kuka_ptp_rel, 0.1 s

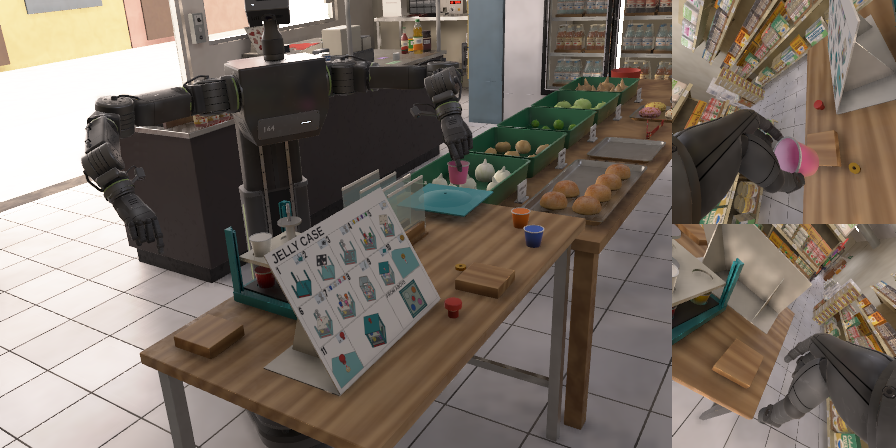R joints 99 69 -111 63 123 -51 -43, 574 -498 228, 0 1 -100, 91 43 0, 47, tips 13 -2 104, 13 80 105, 5 36 62, -8 34 55, -18 33 50. L joints 88 51 -82 90 68 -63 17, 630 250 280, 7 16 -98, -93 38 0, 30, tips 13 -10 104, 12 -68 105, 5 -38 53, -8 -35 47, -18 -35 43. Torso joints 774. Base. Camera 1938 -617 763, -86 35 -37, 40 91 -8

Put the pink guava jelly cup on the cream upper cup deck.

R: PTP_REL {A1 -0.24, A2 -0.02, A3 -0.01, A4 -0.02, A5 0.13, A6 0.22, A7 -0.14}
L: PTP_REL {A1 0.16, A2 -1.86, A3 -0.16, A4 1.52, A5 -0.96, A6 -0.81, A7 2.26}
L: GRIP(14.5)
SET_torso({t1 1.8})
